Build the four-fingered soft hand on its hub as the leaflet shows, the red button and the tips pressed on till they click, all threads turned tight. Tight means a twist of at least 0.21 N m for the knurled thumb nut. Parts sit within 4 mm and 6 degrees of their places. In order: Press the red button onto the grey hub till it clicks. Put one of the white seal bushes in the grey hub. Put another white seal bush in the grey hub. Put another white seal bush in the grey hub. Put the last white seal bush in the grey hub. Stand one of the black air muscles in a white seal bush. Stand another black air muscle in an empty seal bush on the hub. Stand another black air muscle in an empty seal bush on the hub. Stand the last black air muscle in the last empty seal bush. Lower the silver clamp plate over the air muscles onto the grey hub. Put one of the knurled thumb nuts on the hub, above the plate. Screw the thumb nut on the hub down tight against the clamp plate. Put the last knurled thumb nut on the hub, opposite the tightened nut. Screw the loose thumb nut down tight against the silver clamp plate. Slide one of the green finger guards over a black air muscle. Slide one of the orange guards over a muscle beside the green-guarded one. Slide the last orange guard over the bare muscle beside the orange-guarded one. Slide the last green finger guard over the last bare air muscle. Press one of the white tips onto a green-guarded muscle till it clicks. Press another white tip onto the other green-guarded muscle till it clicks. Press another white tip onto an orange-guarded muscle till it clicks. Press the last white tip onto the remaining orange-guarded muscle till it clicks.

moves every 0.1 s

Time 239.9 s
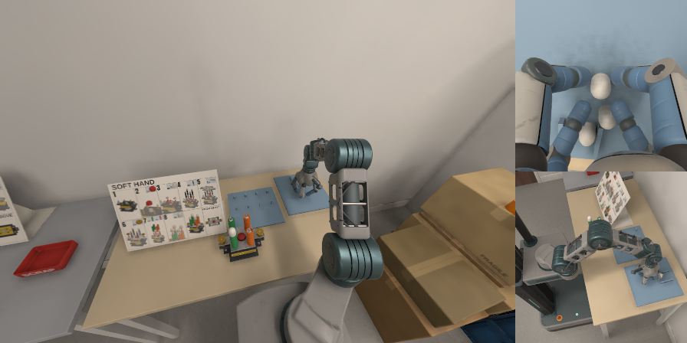C542 R561678405500600500408500540037t500473657i527500657m500528657r470500657e561572345

R500514500t500505500i495500500m500495500r504500500
R500507499t500505500i495500500m500495500r504500500
Rt500505500i496500500m500495500r504500500
Rt500505500i495500500m500495500r504500500
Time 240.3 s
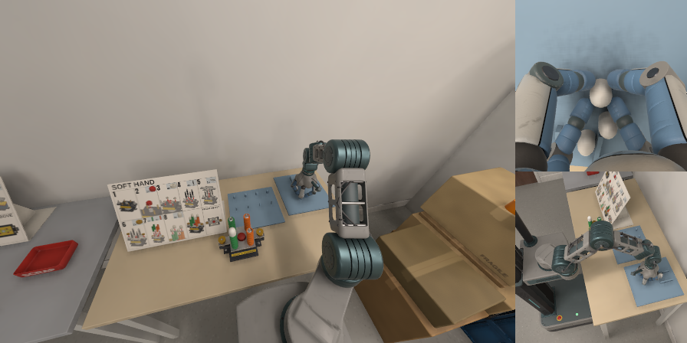C542 R561681405500600500408500540025t500479657i522500657m500523657r475500657e561573346

Rt500505500i495500500m500495500r504500500
Rt500505500i495500500m500495500r504500500
Rt500500499i500500499m500501500r504500500
Rt500499499i501500499m500501499r504500500
